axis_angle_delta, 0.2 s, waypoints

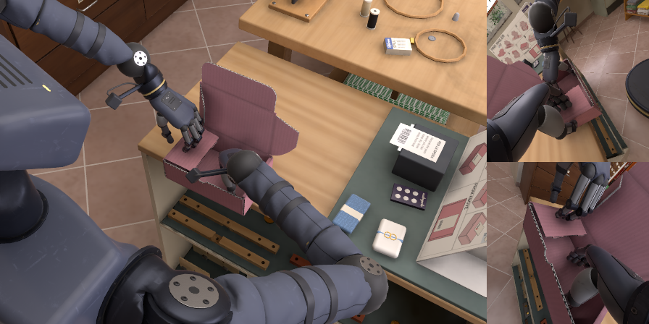R 505 -20 817, 1 1 -100, 75 66 1, 84, tips 14 -3 124, 21 95 125, 4 97 125, -13 96 121, -27 96 107. L 500 118 885, 0 0 -100, -5 100 0, 29, tips 15 -26 124, 21 -69 125, 4 -70 125, -12 -71 121, -27 -73 109. Base. Camera -99 -395 1800, 54 30 -78, 52 -86 3

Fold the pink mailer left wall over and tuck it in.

right position: -0.1 -0.1 -0.8; rotation: -0.36 0.79 -0.50 0.9; gripper: 8.1; thumb: 0.4 0.3 0.1; index: 0.0 0.0 0.0; middle: -0.1 0.1 0.1; ring: 0.0 0.0 0.0; little: 0.0 0.1 0.0
left position: 0.8 -0.2 -2.0; rotation: 0.51 -0.29 0.81 0.3; gripper: 0.5; thumb: 0.1 -0.9 -0.3; index: 0.0 0.4 -0.1; middle: 0.0 0.3 0.0; ring: 0.0 0.1 0.0; little: 0.0 -0.1 0.0
base: 0.0 0.0 0.0
